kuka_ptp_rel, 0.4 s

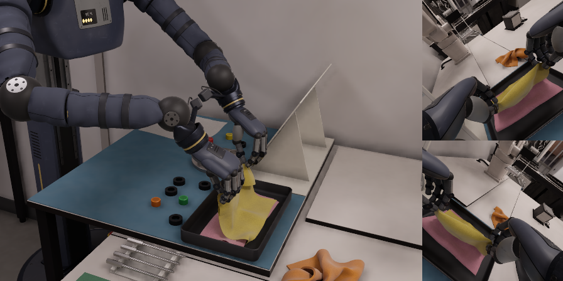R joints 52 31 -60 74 53 -50 20, 656 -148 123, -4 13 -99, 95 32 0, 1, tips 17 40 123, 21 65 125, 4 47 126, -12 51 122, -28 53 109. L joints 47 14 -60 81 18 -70 62, 618 12 123, 1 -14 -99, -100 -5 0, 0, tips 16 -41 122, 20 -56 124, 4 -55 124, -13 -53 122, -28 -54 109. Torso joints 770. Base. Camera 1140 -940 670, -50 76 -41, 83 56 2

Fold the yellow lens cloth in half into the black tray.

R: PTP_REL {A1 0.48, A2 -0.25, A3 0.13, A4 -0.42, A5 0.32, A6 -0.35, A7 -0.33}
R: GRIP(0.0)
L: PTP_REL {A1 0.48, A2 -0.12, A3 0.27, A4 -0.36, A5 0.43, A6 -0.12, A7 -0.44}
L: GRIP(0.5)
